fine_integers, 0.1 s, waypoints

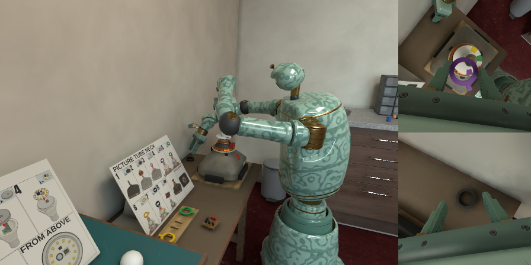R 655 -262 67, 46 21 -87, 41 -91 0, 66. L 463 -85 325, 7 -39 -92, -98 -18 0, 51. Base. Camera 431 1243 665, 11 -95 -30, -99 -12 0
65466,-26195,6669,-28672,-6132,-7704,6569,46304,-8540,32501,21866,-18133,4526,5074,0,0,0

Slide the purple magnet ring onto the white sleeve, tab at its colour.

65497,-26170,6628,-28667,-6133,-7701,6569,45385,-11015,31801,19915,-19756,4312,4080,32,-38,-3
